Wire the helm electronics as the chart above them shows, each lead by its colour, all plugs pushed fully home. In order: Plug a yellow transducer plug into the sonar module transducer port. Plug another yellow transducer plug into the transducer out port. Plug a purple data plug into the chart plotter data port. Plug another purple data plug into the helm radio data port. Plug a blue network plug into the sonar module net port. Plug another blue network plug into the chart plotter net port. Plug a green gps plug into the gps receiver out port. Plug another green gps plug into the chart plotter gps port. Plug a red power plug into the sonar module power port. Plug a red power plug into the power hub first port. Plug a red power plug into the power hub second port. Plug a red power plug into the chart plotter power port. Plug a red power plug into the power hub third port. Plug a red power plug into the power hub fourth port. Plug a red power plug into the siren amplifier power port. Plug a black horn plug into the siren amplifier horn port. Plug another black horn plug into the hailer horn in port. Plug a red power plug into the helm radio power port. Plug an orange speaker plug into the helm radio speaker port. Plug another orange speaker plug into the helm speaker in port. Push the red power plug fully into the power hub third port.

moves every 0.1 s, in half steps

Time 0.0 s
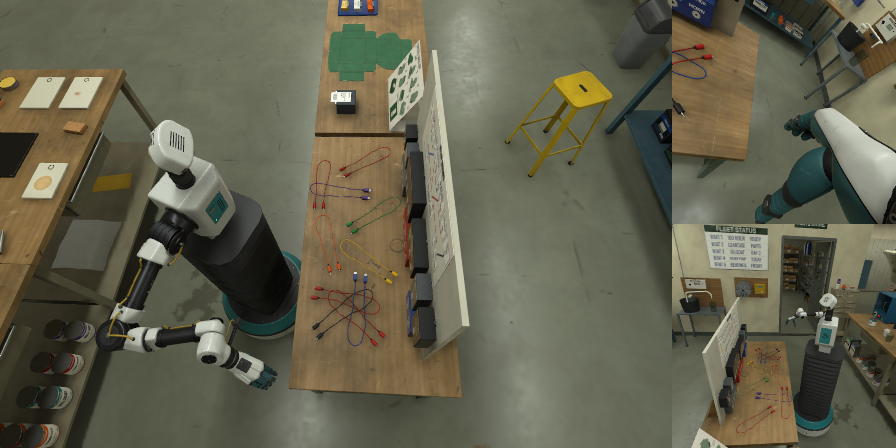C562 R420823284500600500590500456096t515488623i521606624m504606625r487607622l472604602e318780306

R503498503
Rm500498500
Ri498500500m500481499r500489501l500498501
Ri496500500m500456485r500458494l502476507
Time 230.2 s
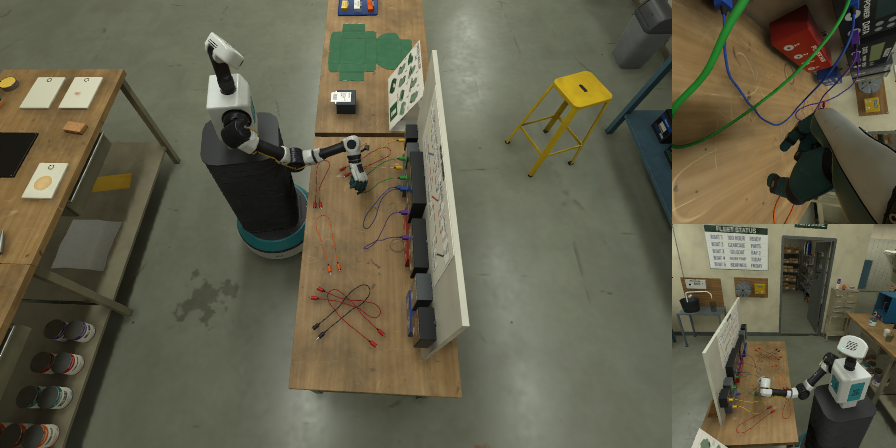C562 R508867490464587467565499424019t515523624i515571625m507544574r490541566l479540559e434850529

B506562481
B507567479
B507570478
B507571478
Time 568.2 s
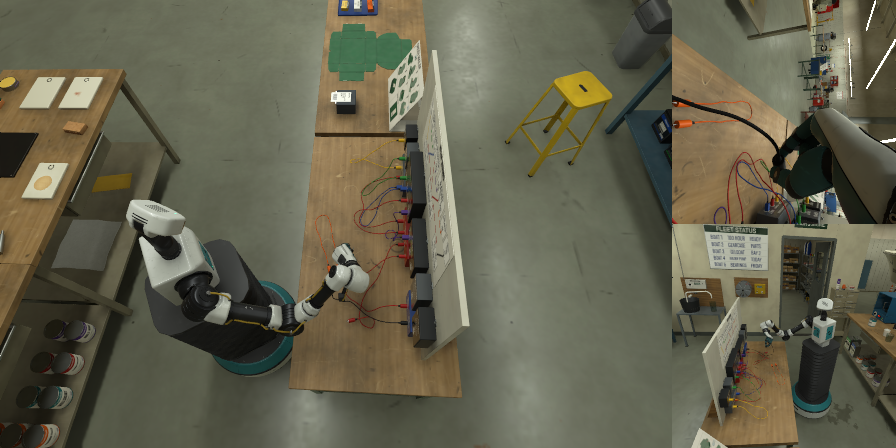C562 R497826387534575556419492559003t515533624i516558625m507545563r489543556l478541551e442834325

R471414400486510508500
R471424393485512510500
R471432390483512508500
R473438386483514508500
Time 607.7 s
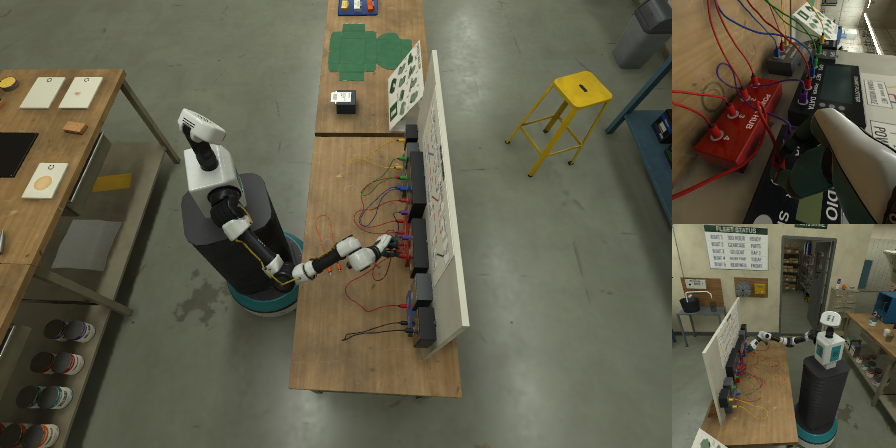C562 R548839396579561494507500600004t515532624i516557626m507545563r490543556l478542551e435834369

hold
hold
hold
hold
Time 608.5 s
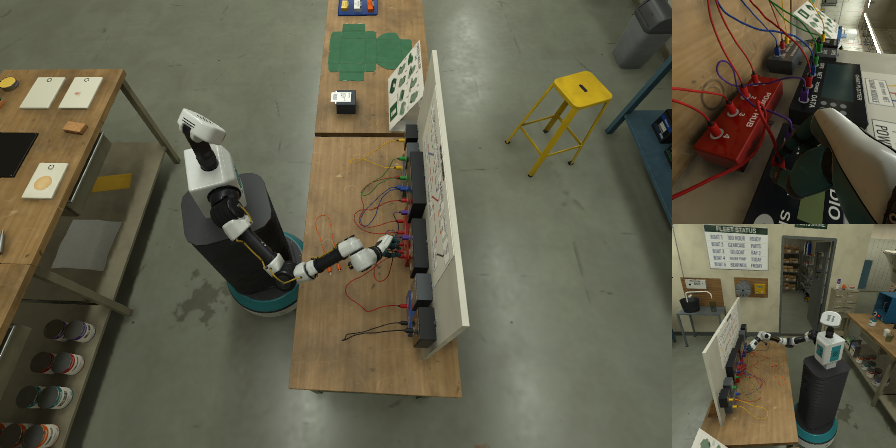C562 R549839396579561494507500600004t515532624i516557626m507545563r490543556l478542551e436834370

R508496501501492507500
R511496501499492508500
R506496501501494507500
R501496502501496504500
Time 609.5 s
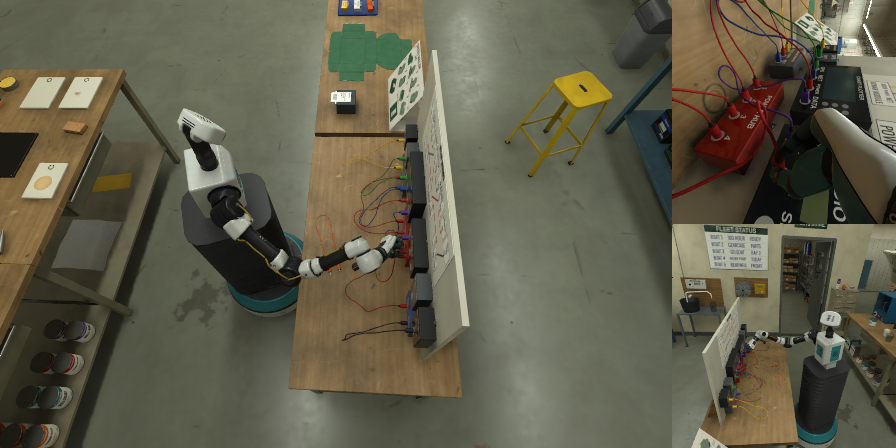C562 R551840396576565498502500600004t515532624i516557626m507545563r490543556l478542551e441832374

R503496503499502496500
R503496503499502496500
R504496502
R504496502
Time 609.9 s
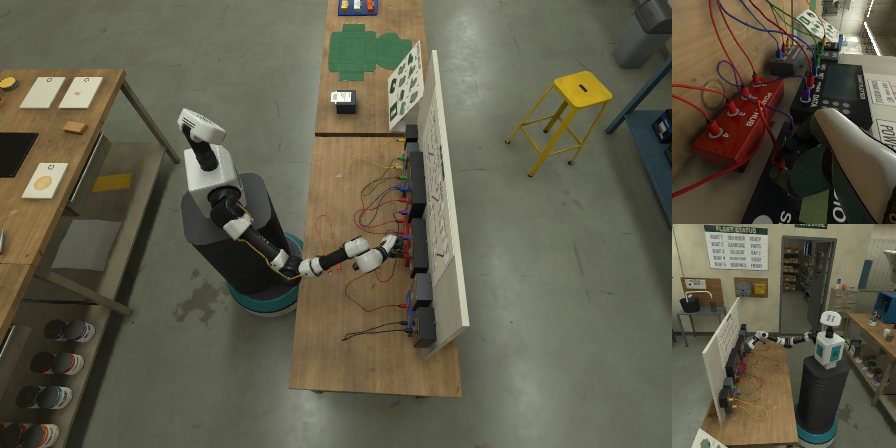C562 R552840396577563497503501600004t515532624i516557626m507545563r490543556l478542551e441833375

R506496501
R506496501
R506496501
R507496499
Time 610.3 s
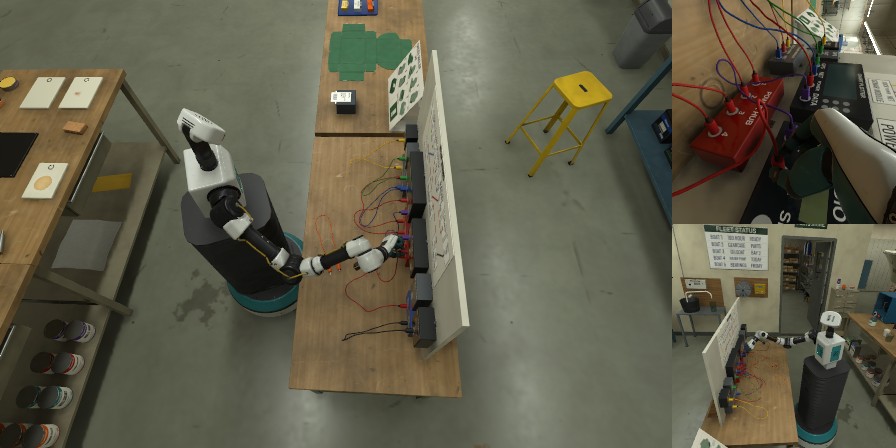C562 R553840396577563497503501600004t516532624i516557626m507545563r490543556l478542551e442832376

R510496500
R510496500
R498498501500500500500
hold
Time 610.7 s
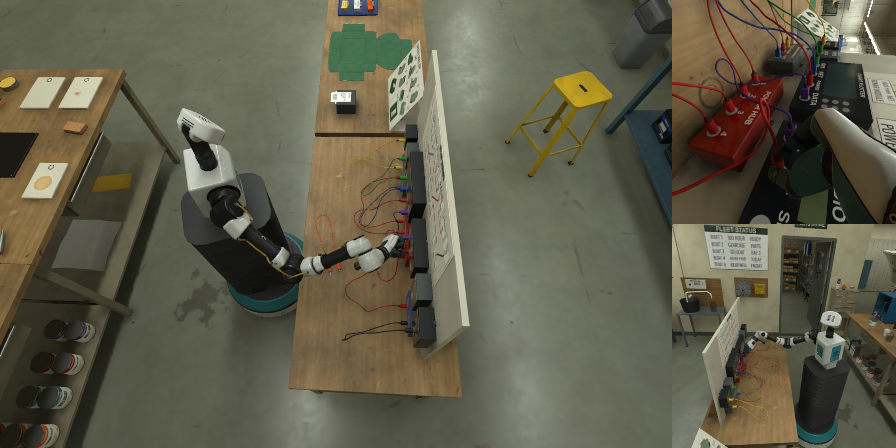C562 R553840396577563497503501600004t517532624i516557626m507545563r490543556l478542551e443832377

hold
hold
hold
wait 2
R499496498
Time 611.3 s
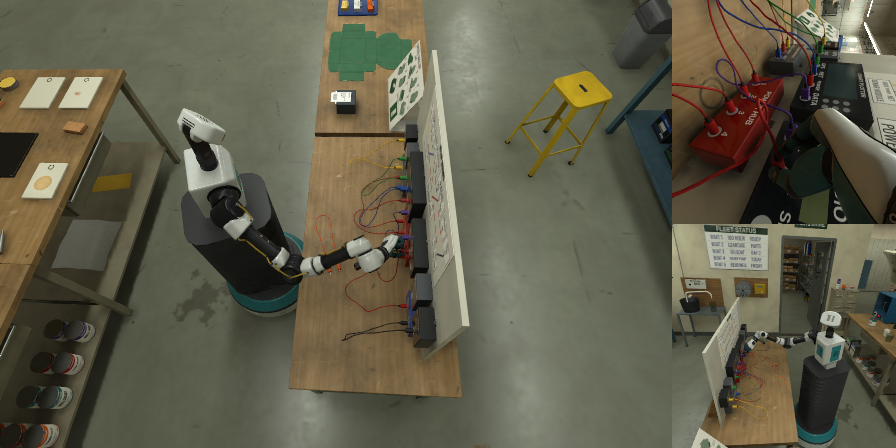C562 R553840396577564497503501600004t517532624i516557626m507545563r490543556l478542551e443832376

R503494495499494506500
R505492493501490507500
R509492495
R510496497
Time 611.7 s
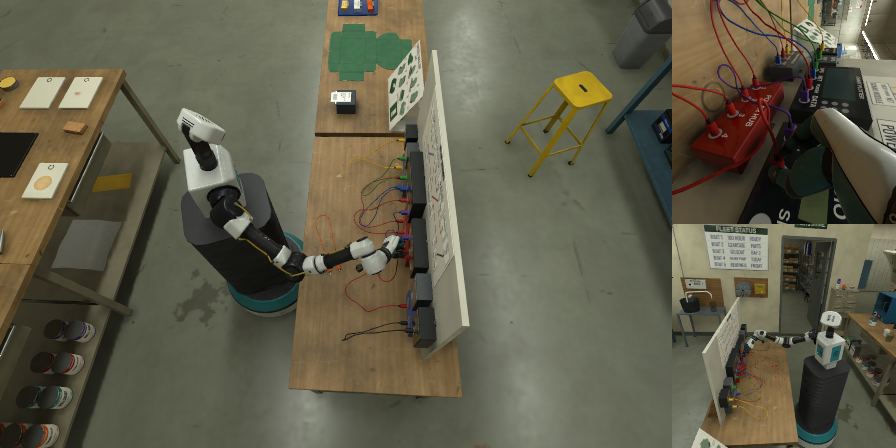C562 R553839395575566501498500600003t517532624i516557626m507545563r490543556l478542551e445829377

R513496497500500500500
R515498496
R516498495t502535483
R518498493
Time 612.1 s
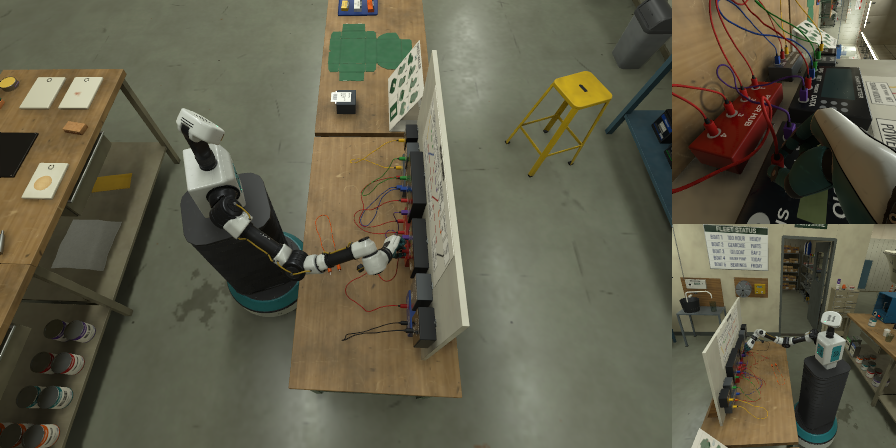C562 R554839395574567502497500600003t519533624i516557626m507545563r490543556l478542551e447828379

R521498494
R521500494i507464480
R518496493
R519496495
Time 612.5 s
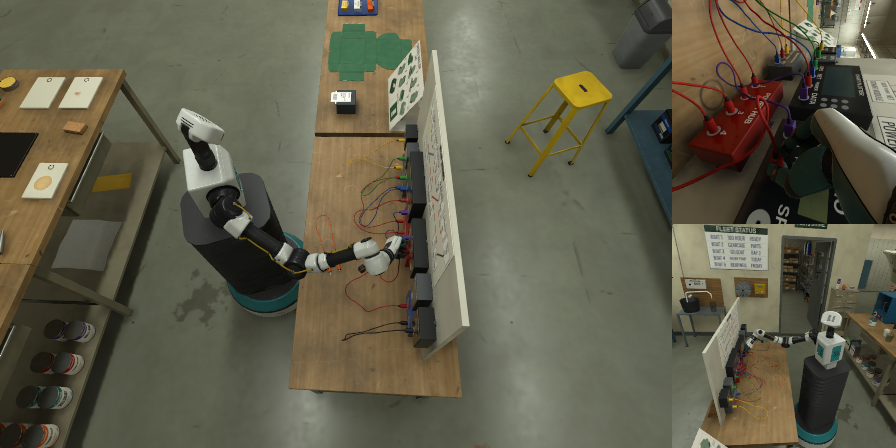C562 R556839395574567503497499600003t520534624i517558626m507545563r490543556l478542551e448827380

R522498495
R523498494
R525498493
R528498493
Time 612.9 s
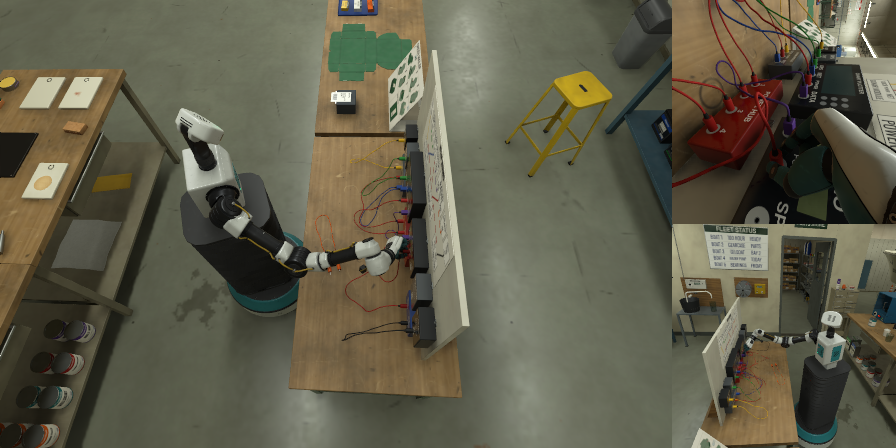C562 R557839394574567503497500600001t523536623i517560626m507545563r490543556l478542551e450826381

R503502503500502500500
hold
hold
hold
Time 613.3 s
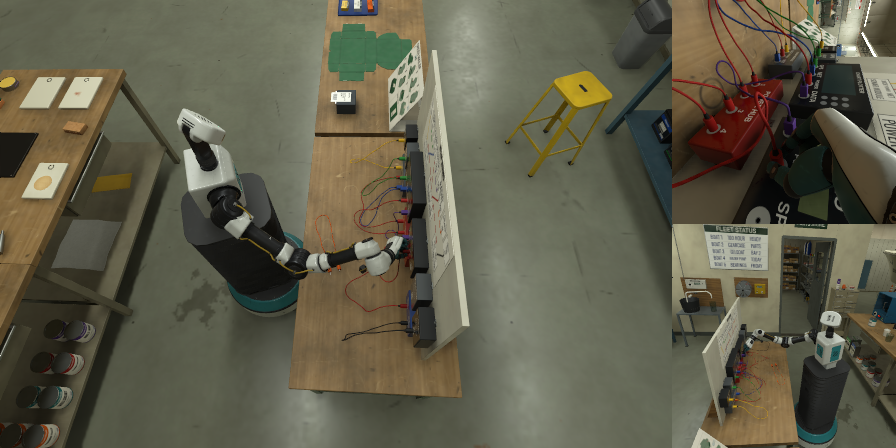C562 R556839394574567502497499600001t522536623i516560626m507545563r490543556l478542551e449827380

hold
R504500502
R500498503500500500500
hold
hold
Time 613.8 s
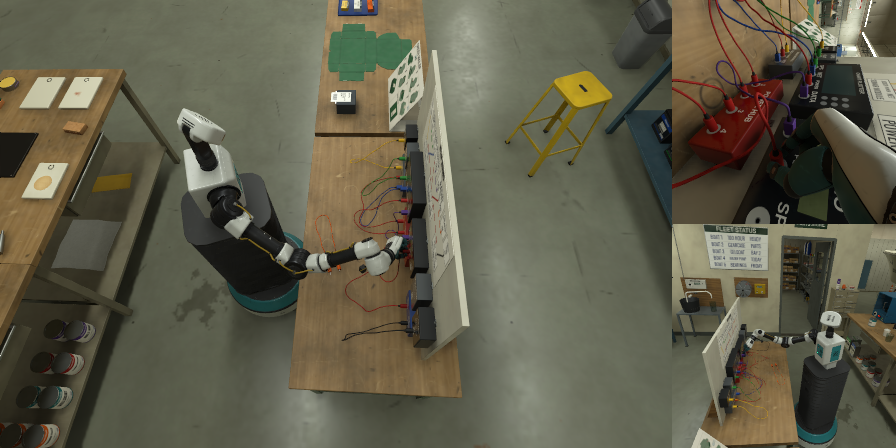C562 R556839395574567502497500600002t522535623i516559626m507545563r490543556l478542551e449827380

hold
Rt499521492i505474489
R501498502499502498500t500505498i501493498
Rt500499500i500502500
Rt500497500i500504500
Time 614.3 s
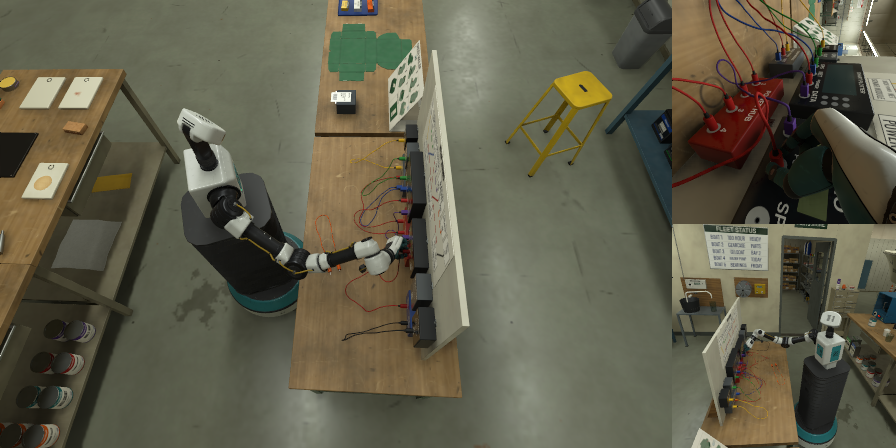C562 R556839394574567501498500600004t522534623i515562627m507545563r490543556l478542551e448827380

Rt499494500i500508499m500500501r500500501l500500501
Rt496487501i500512499m500498504r500497503l500499504
Rt494490501i499509499m500499507r500498506l501497504
Rt495495501i500503500r500499504l500499504
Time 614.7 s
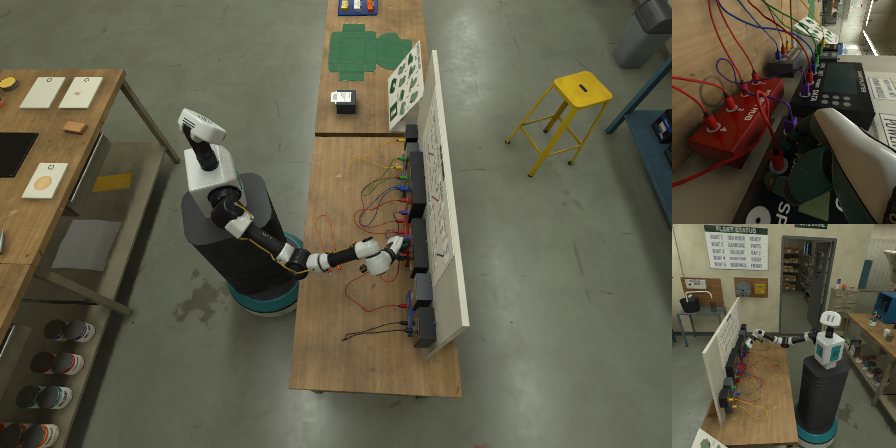C562 R557839395574567501498500600019t519523624i515572626m507543567r490541559l478540554e449827380

R496496501t497500501i500499500m499500506r500500503
Rt497501500i500498500m499500505r500500502l500500502
Rt497501500r500500502
Rt496500500r500500502l501500502
Rr500500502
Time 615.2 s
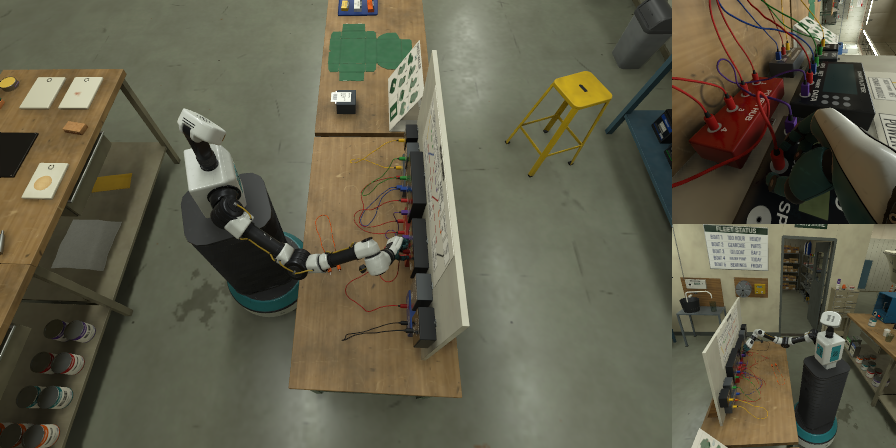C562 R557839394574567501498500600018t517524625i515571626m506543574r490541564l479540558e448827380

Rt496500500r500500502l500500502
Rt496500500r500500502
R500494503
Rt495500500
Rl501499501
R495490504t495499499
R487476503
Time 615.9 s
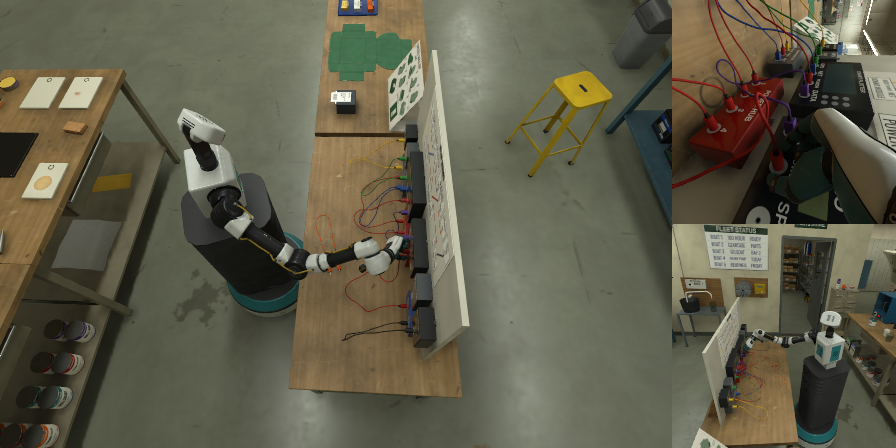C562 R556839395574567501499500600018t514524624i515571626m506543574r490541566l479539560e448827380

R475462504500502500500t495499499
R462456507500510503500t499500500
R450460514499520508500t503500501
R438472522498538517500
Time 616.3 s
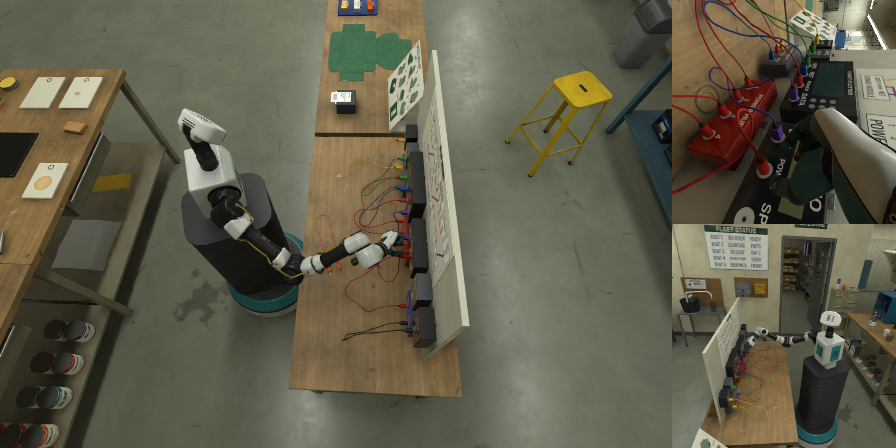C562 R549831396572570494508501600019t513523624i515571626m506543574r490541566l479539560e444829375

R432488527499554521500
R434506530503564520500
R440518528507568518500
R448530524508570514500
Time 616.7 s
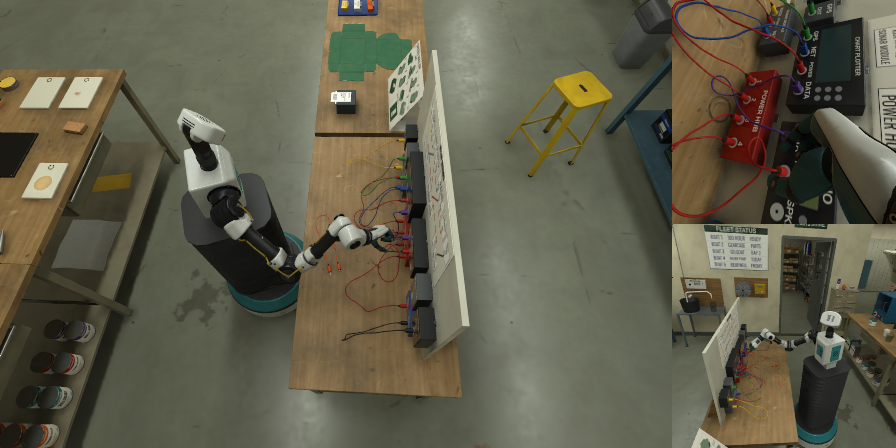C562 R535834400553579468549502587019t515523625i515571626m506543574r490541566l479539560e439839380

R454538519509572511500
R460544517509572508500
R461548516511570507500
R461550516509570505500
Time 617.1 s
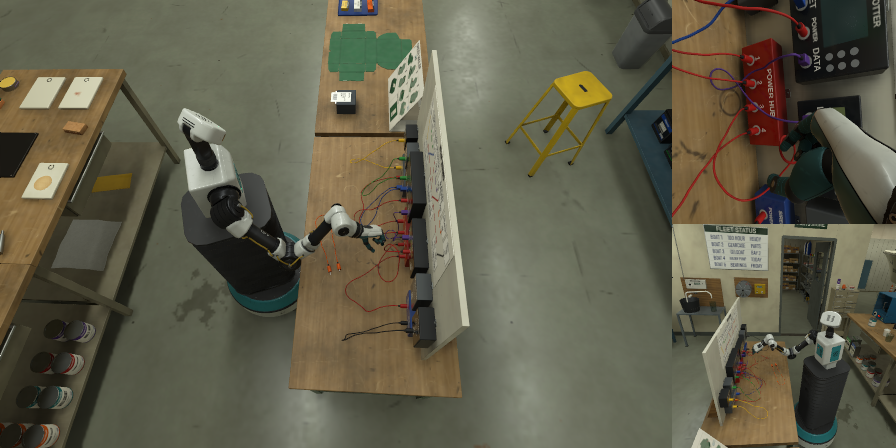C562 R527843402530584455584499554019t515523625i515571626m506543574r490541566l479539560e435851398

R463552514508572504500
R464552516507572502500
R463554517505572503500
R463554517503572503500
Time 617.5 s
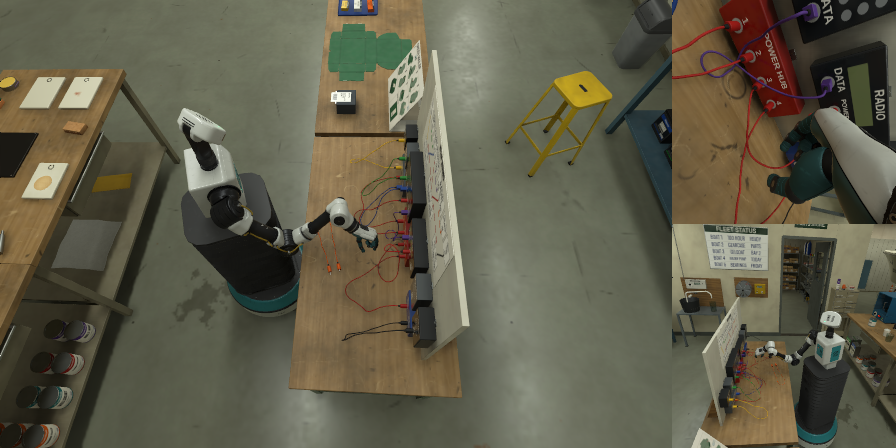C562 R519854405505587451600499507019t515523625i515571626m506543574r490541566l479539560e430857417

R464552519501572502500
R464552519498570501500
R465548518497566500500
R473538514497552500500
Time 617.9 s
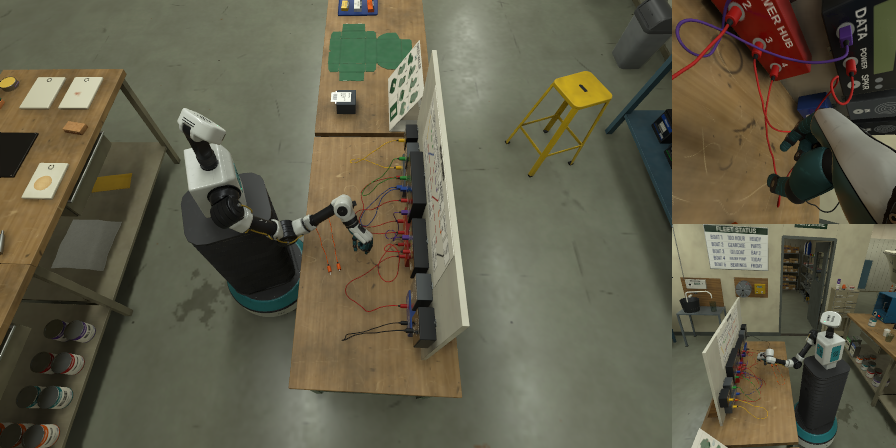C562 R511864408482587454592498461019t515523625i515571626m506543574r490541566l479539560e428857429

R482524509497534500500
R491510505497516500500
hold
hold
R497496503500500500500
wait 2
